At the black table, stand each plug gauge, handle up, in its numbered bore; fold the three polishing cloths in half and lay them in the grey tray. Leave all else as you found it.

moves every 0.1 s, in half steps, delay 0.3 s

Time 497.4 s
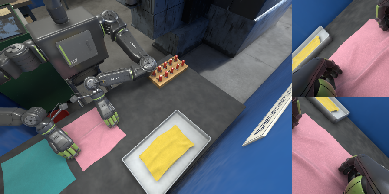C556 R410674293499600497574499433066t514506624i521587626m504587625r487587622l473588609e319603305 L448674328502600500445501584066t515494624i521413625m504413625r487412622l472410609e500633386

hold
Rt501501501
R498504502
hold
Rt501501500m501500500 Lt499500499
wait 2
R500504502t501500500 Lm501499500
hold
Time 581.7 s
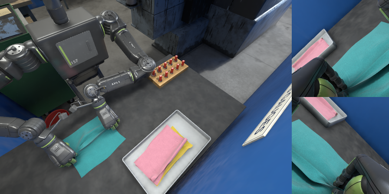C556 R417671281500600498577498437001t516527624i521542623m504545624r488546622l473549610e323606302 L453671316502600499441502581000t515472624i520457623m504456624r488453622l472451609e498630383

R500482502 L500482502
R500482504 L500482502
R502482502 L502480504498500500500
R502482502500502500500 L502480504
R502482502 L502482502
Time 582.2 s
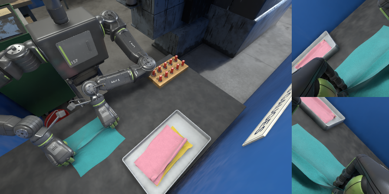C556 R417666281500600498577498437001t516527624i521542623m504545624r488546622l473549610e322605302 L453667316502600499441502581000t515472624i520457623m504456624r488453622l472451609e498629382

R500482502 L500484502
R500484502 L500484504
R500486502498500500500 L500486504
R500488502 L502490502
L502492502
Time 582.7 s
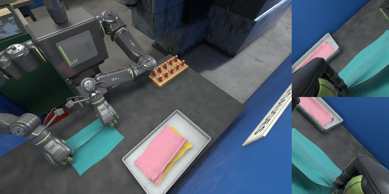C556 R417662281501600498577498436001t516527624i521542623m504545624r488546622l473549610e322604302 L453662316502600498441503581000t515472624i520457623m504456624r488453622l472451609e499627382

R502494504
L500496504
hold
R500498502
hold
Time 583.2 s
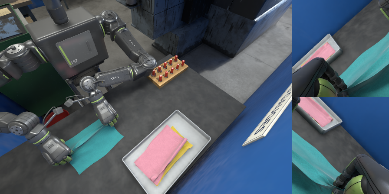C556 R417660281501600497577498436001t516527624i521542623m504545624r488546622l473549610e322604303 L453661316502600498441503581000t515472624i520457623m504456624r488453622l472451609e499626381

hold
R500496502 L500496502
R500492502 L502492502
R502486504 L502488504498500498500
R502484504 L502484504e506484498
R502480504 L504480504e506476496
R504476504 L504476504e508472496
R506472504500502498500 L504472506500502500500e510464496
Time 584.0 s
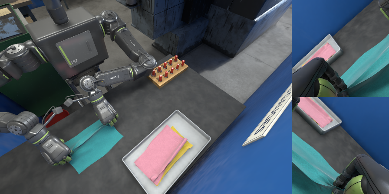C556 R417659281501600497577498436001t516527624i521543623m504545624r488546622l473549610e322603303 L453659316503600498441503581000t515472624i520457623m504456624r488453622l472451609e499625381

R506468504 L506468506e514454498
R506464506498500500500 L508462506e512450498
R510460508498500500500 L510458506498500500500e510458500
R516460508 L514458508e512458504
R520462511 L518460511e518454511
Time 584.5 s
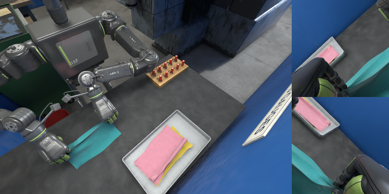C556 R418652281502600497576497435001t516527624i521543623m504545624r488546622l473549610e322602302 L454653316503600497442504581000t515472624i520457623m504456624r488453622l472451609e502616380

R524466513498500498500 L524464513498502498500e522462517
R530468515 L530468515e519476519
R532474517498502500500 L534474515e525488525
R536478517 L538478515498500500500e527490529
R538486517 L538484517
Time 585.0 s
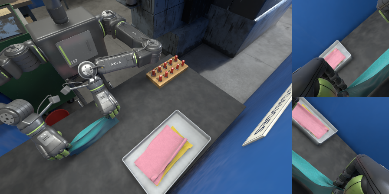C556 R423643283502600496576496435001t516527624i521543623m504545624r488546622l473549610e326600300 L459642318504600496442506581000t515472624i520457623m504456624r488453622l472451609e506604383

R538488517498500498500 L540486517
R537490519 L540490517498502500500
R537490519 L539490519498502498500
R539490519498502498500 L541492519
R539492519 L542492517
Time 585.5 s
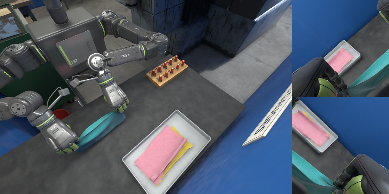C556 R433638287503600495575494435001t516527624i521543623m504545624r488546622l473549610e337598295 L469638322504600495442506582000t515472624i520457623m504456624r488453622l472451609e513602391

R537492519e540490489 L540492517498500500500
R537490519e544486491 L540490517
R537490519498500498500 L539490519498502498500
R537492519 L541490519
R538492517498502498500 L542492517
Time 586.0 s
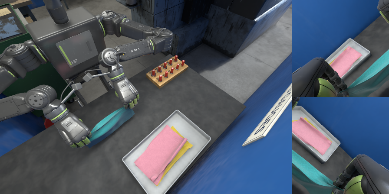C556 R443636292504600494575493434001t516527624i521543623m504545624r488546622l473549610e348596291 L480636326505600494443508582000t515472624i520457623m504456624r488453622l472451609e519602400

R540492517 L540492515498500500500
R540492515 L542492515
R540492513 L542494513498502500500
R540494511498500498500 L542494511
R540498509 L542496507498500498500
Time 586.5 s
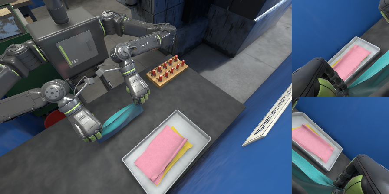C556 R454634296505600493574491433001t516527624i521543623m504545624r488547622l473549610e361594290 L491634330506600492444509582000t515472624i520457623m504456624r488453622l472451609e524602411

R538500507498502498500 L542498505498500498500
R538500503 L542498503
R538500501 L540500501
R538500501 L540502499498502498500
R532502499498500498500 L534502499
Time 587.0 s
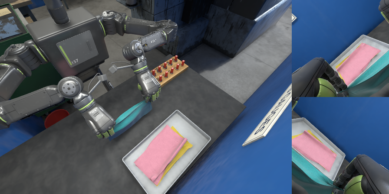C556 R465634298506599492573490433001t516528624i521543623m504545624r488547622l473549610e373594290 L503633332506599491445511583000t515472624i520457623m504456624r488453622l472451609e527603420

R528502499 L530500499
R522502497 L524500497
R518502497 L520500497498500500500
R514500498 L516500498
R512500500 L512500500
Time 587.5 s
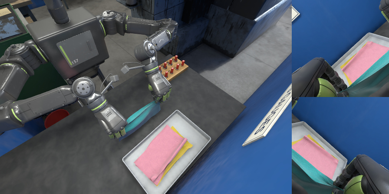C556 R476634298507599491573489433001t516528624i521543623m504545624r488547622l473549610e382594291 L513634332507599490446512583000t515472624i520457623m504456624r488453622l472451609e528605425

R508498500 L508500500
R502498500500502498500
R500498500
hold
hold
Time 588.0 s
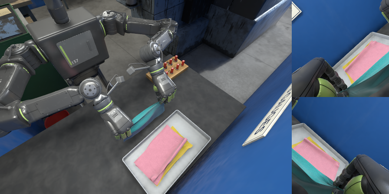C556 R480635297507599491573489433001t516528624i521543623m504545624r488547622l473549610e386594292 L518635331507599489446512583000t515472624i520457623m504456624r488453622l472451609e528605427

hold
hold
hold
R494498500 L496496500
hold
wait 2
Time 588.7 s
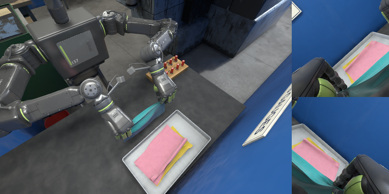C556 R481635297508599491572488432001t516528624i521543623m504545624r488547622l473549610e386595292 L518635331507599489446512583000t515472624i520457623m504456624r488453622l472451609e528605427

hold
R512494484498500500500 L512496484498500498500
R525490467496500498500 L527492467496500496500
R531490461494500496500 L533492461496500496500
R531492461494500494500 L531492461494500498500
R531492461t501515496 L531492463494500498500
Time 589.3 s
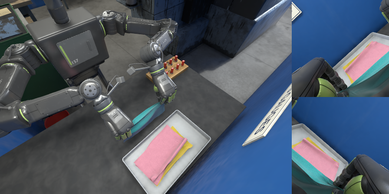C556 R481635296508599490573488432001t516528624i521543623m504545624r488547622l473549610e386594292 L519634330507599489446513583000t515472624i520457623m504456624r488453622l472451609e528605426

R531490463496500496500 L529492463494500496500
R531488463494500494500 L529490463494500496500
R531490463494498494500 L531492463494500496500e493494472
R531490461496500496500 L531492463494500496500
R531492463496500496500 L529494463494500496500
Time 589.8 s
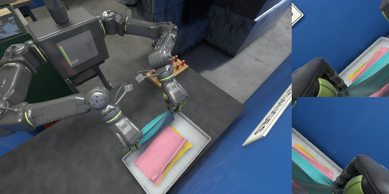C556 R491633285511599487572483433001t516528624i521543623m504545624r488547622l473549610e391595294 L528633318510598485446518582000t515472624i520457623m504456624r488453622l472451609e527606419

R529494463494500494500 L529496463494500496500
R529498463 L529498463496500496500
R529500463496500496500 L529500463496500496500
R529502465496500494500 L529500463494500496500
R529502465494500494500 L529500463494500498500
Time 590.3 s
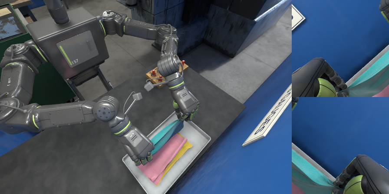C556 R500631274515597483572477434001t516528624i521543623m504545624r488547622l473549610e397595296 L537632307513597480447524582001t515472624i520457623m504456624r488453622l472451609e525605412

R529500463494500496500 L529500463494500498500
R529500463496500496500 L529500465494498496500
R529500465496500494500 L529502465494498496500
R527502467496500494500 L527502467494500496500
R525506469496500496500 L523504469494500496500
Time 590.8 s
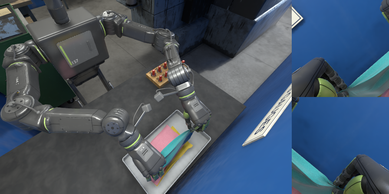C556 R509632263519596479571472435001t516528623i521543623m504545624r488547622l473549610e406597300 L546632297515596476448528581001t515472624i520457623m504456624r488453622l472451609e521606403

R519510477496500498500 L519508477
R514512482 L514512482
R508514488 L508516488
R500516496 L502518494
R494516504 L498516502
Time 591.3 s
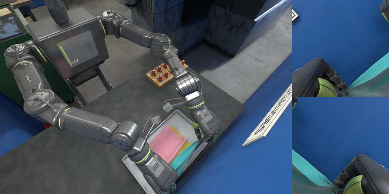C556 R517634254522595477570468436001t516528623i521543623m504545624r488547622l473549610e417599308 L554634287518595472448533579001t515472624i520457623m504456624r488453622l472451609e515606394

R490518508 L492514508502500500500e500504500
R486516514502500500500 L488516514e508500508
R484514516 L486514516e510506514
R484514518502500502500 L486514516502500502500e506510508
R484512518504500504500 L486512516504500504500e502512506
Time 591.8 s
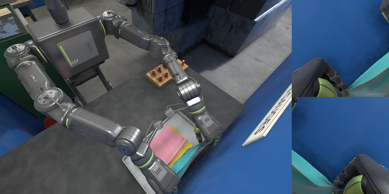C556 R518639252522595476570468436001t516528623i521543623m504545624r488547622l473549610e420602310 L555640286518595473448532579001t515472624i520457623m504456624r488453622l472451609e514608392

R484514518504500504500 L484514518506500504500e502512506
R484512516504500504500 L486512516504500502500e504506508
R484514516504500504500 L486512516504500502500
R484512516 L486512516504500502500
R486512516502500502500 L486512514504500502500
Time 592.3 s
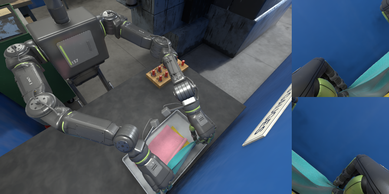C556 R515644256520596479571471435001t516528623i521543623m504545624r488547622l473549610e414603306 L552644290516596476448529580001t515472624i520457623m504456624r488453622l472451609e516610396

R486514514504500504500 L488514514504500502500
R488514514504500504500 L488516514504500502500
R488514514 L488516514504500502500
R488516514502500502500 L488514514504500502500
R486516514504500504500 L488516514504500502500
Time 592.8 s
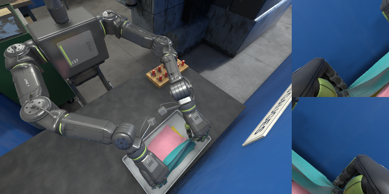C556 R512648260516597482571475434001t516528623i521543623m504545624r488547622l473549610e411604303 L549648294514597479447525581001t515472624i520457623m504456624r488453622l472451609e518612400

R486516514504500504500 L488516514
R488516514504500502500 L488516512502500502500
R488516514502500502500 L488514512504500502500
R488516514502500502500 L488514514504500502500
R488514512504500504500 L488516514504500502500
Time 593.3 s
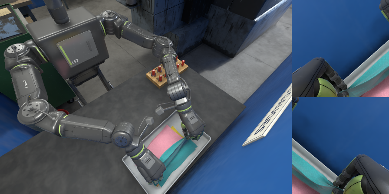C556 R509653263514598484572479434001t516528624i521543623m504545624r488547622l473549610e408606302 L546653297512598482447522582001t515472624i520457623m504456624r488453622l472451609e519614402

R488514514 L488516514504502502500
R488516514502500502500 L490514512504500502500
R488516514502500502500t501515496 L488514512504500502500
R488516512504500504500 L486516512504500502500
R486516512 L488516514502500502500
